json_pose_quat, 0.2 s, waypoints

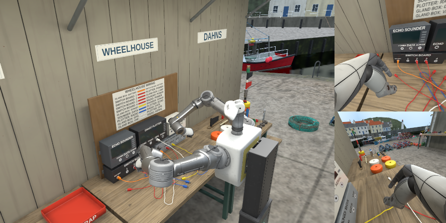R 606 -251 206, 50 -41 -76, -64 -77 0, 16, tips 15 28 134, 17 74 135, 7 47 80, -11 43 71. L 489 357 253, 18 -38 -91, -90 -43 0, 16, tips 15 -28 134, 16 -74 136, 6 -47 80, -11 -43 71. Base. Camera -454 1193 1168, 61 -69 -38, -76 -65 -3
{"right": {"position": [0.606, -0.251, 0.206], "rotation": [0.115, 0.883, -0.320, 0.325], "gripper": 0.016, "thumb": [0.015, 0.028, 0.134], "index": [0.017, 0.074, 0.135], "middle": [0.007, 0.047, 0.080], "ring": [-0.011, 0.043, 0.071]}, "left": {"position": [0.489, 0.357, 0.253], "rotation": [0.118, 0.826, -0.520, 0.182], "gripper": 0.016, "thumb": [0.015, -0.028, 0.134], "index": [0.016, -0.074, 0.136], "middle": [0.006, -0.047, 0.080], "ring": [-0.011, -0.043, 0.071]}, "base": [0.000, 0.000, 0.000]}

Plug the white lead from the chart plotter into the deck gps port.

{"right": {"position": [0.584, -0.298, 0.173], "rotation": [0.145, 0.852, -0.398, 0.308]}, "left": {"position": [0.490, 0.357, 0.252], "index": [0.016, -0.074, 0.135]}}
